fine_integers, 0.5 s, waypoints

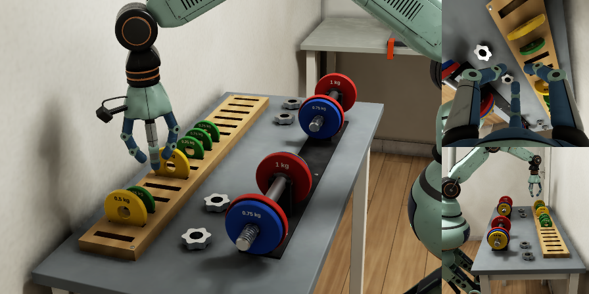R 513 271 150, -2 0 -100, 52 -85 -1, 34, tips 0 -25 147, 22 13 146, -22 13 147. Base. Camera 0 1163 635, 35 -84 -42, -93 -36 -6
51285,27080,15018,-30209,-8488,267,3428,0,-2534,14674,2164,1252,14644,-2158,1278,14667,0,0,0

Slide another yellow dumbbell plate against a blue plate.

56139,31209,12195,-31392,105,139,3477,0,-2536,14688,2172,1241,14657,-2183,1304,14678,7,-3,1
